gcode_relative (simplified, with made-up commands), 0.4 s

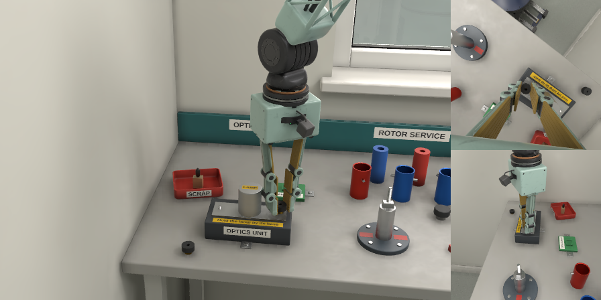R 601 -566 81, 0 0 -100, 88 47 0, 25. Base. Camera 572 499 745, 12 -88 -46, -99 -14 0

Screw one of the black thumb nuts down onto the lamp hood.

G91 G1 X0.1 Y-1.0 Z-0.7 A0.0 B0.0 C32.9 S39.7
